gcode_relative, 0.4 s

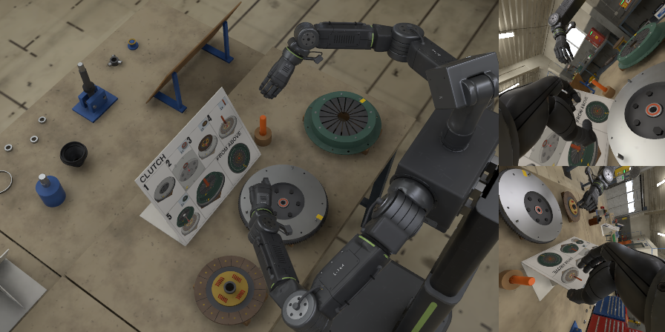R 621 -84 287, 46 14 -88, -27 96 1, 40, tips 13 13 104, 18 66 105, 3 65 105, -10 66 102, -23 68 91. L 465 197 187, 42 -32 -85, -40 78 -49, 21, tips 13 -16 91, 14 -63 92, 5 -37 62, -8 -34 55, -18 -33 49. Base. Camera -35 920 1752, 32 -42 -85, -82 -58 -2

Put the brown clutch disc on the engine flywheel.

T1 G91 G1 X-0.6 Y-0.1 Z-59.9 A0.0 B-0.3 C-0.2 S39.8
T2 G91 G1 X-26.3 Y101.1 Z-37.2 A9.7 B-1.8 C11.0 S27.9
T2 M100 (thumb) 0.1 3.7 -0.4
T2 M100 (index) 0.0 -4.0 0.1
T2 M100 (ring) 0.0 0.0 1.2
